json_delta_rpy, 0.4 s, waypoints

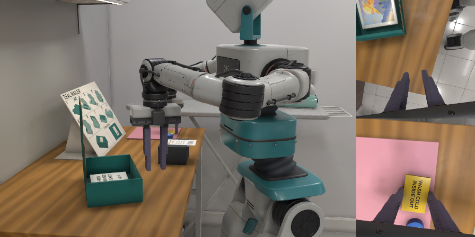R 175 -704 22, 0 0 -100, -90 43 0, 56. L 414 179 153, 1 -1 -100, -100 -2 -1, 30. Base. Camera 611 1243 519, -23 -95 -21, -97 24 0

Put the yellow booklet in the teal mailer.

{"right": {"position": {"x": -0.6, "y": 22.0, "z": 69.2}, "rotation": {"roll": -0.1, "pitch": -0.2, "yaw": 5.9}, "grip": 0.43}, "left": {"position": {"x": 0.1, "y": -0.3, "z": 0.2}}}
